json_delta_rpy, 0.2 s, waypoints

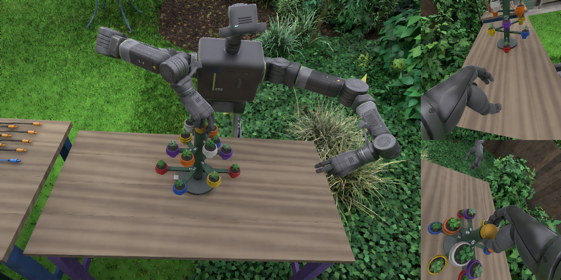R 444 -119 333, 0 -1 -100, 57 82 -1, 34, tips 15 23 124, 24 71 125, 5 71 126, -10 40 59, -21 40 54. L 481 383 182, -37 -18 -91, -43 90 0, 60, tips 15 -9 124, 24 -84 125, 6 -84 125, -10 -40 66, -21 -39 59. Base. Camera 1107 -134 998, -67 5 -74, 0 100 7

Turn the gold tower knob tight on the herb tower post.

{"right": {"position": {"x": 0.1, "y": -0.7, "z": 0.3}, "rotation": {"roll": 0.0, "pitch": -0.6, "yaw": -27.2}, "grip": 0.20, "thumb": {"thumb_x": 2.2, "thumb_y": 24.0, "thumb_z": -6.5}, "index": {"index_x": -1.6, "index_y": -12.7, "index_z": -3.0}, "middle": {"middle_x": 0.1, "middle_y": -14.6, "middle_z": -5.1}, "ring": {"ring_x": -0.1, "ring_y": 0.6, "ring_z": -1.7}, "little": {"little_x": 0.0, "little_y": 1.0, "little_z": -1.7}}, "left": {"position": {"x": -0.2, "y": -0.1, "z": -0.2}, "thumb": {"thumb_x": 0.1, "thumb_y": 0.0, "thumb_z": 0.0}, "index": {"index_x": 0.0, "index_y": -0.2, "index_z": 0.0}, "middle": {"middle_x": -0.1, "middle_y": 0.5, "middle_z": 0.0}, "ring": {"ring_x": 0.0, "ring_y": 0.0, "ring_z": 0.1}, "little": {"little_x": 0.5, "little_y": -0.1, "little_z": -0.2}}, "base": {"forward": -0.1, "left": -0.2, "turn_left": 0.0}}
